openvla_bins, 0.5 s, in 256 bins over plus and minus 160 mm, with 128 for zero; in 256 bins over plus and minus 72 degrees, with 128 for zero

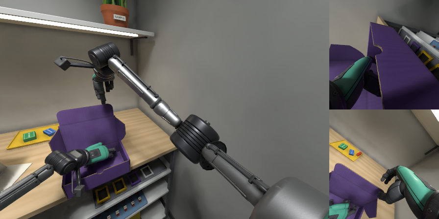R -259 -44 511, -13 82 55, -53 -53 66, 31, tips 15 24 125, 24 70 125, 6 69 125, -10 40 66, -21 39 59. L -304 236 583, -40 47 79, -79 27 -56, 96, tips 15 12 123, 23 -100 126, 6 -106 125, -10 -40 66, -21 -39 60. Base. Head -26 17. Camera 491, 6 -91 -41

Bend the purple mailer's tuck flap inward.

129 142 137 128 128 128 59 128 133 128 128 123 128 128 125 128 128 128 128 128 128 128 128 128 128 128 128 128 227 128 128 128 128 128 128 128 128 128 128 128 128 128 128 128 128 128 128 128 128
